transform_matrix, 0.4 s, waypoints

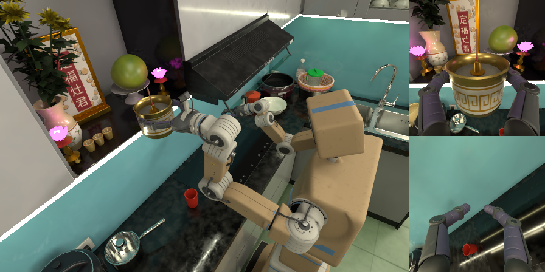R 606 -254 428, 87 2 -49, -33 -71 -62, 25, tips 0 -21 146, 0 21 147. L 488 323 827, 100 0 -5, 0 -100 1, 101, tips 0 60 147, 0 -57 147. Camera -4 722 1219, 49 -60 -63, -82 -57 -8
right matrix: 0.360 -0.330 0.872 0.606 -0.703 -0.711 0.021 -0.254 0.614 -0.621 -0.488 0.428; gripper: 0.025; thumb: 0.000 -0.021 0.146; index: 0.000 0.021 0.147
left matrix: 0.054 0.000 0.999 0.488 0.006 -1.000 0.000 0.323 0.999 0.006 -0.054 0.827; gripper: 0.101; thumb: 0.000 0.060 0.147; index: 0.000 -0.057 0.147

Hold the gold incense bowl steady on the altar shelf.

right matrix: 0.360 -0.329 0.873 0.606 -0.703 -0.711 0.022 -0.254 0.613 -0.622 -0.487 0.366; index: 0.000 0.021 0.146
left matrix: 0.052 0.001 0.999 0.488 0.006 -1.000 0.001 0.324 0.999 0.006 -0.052 0.767; gripper: 0.086; thumb: 0.000 0.025 0.145; index: 0.000 -0.007 0.139
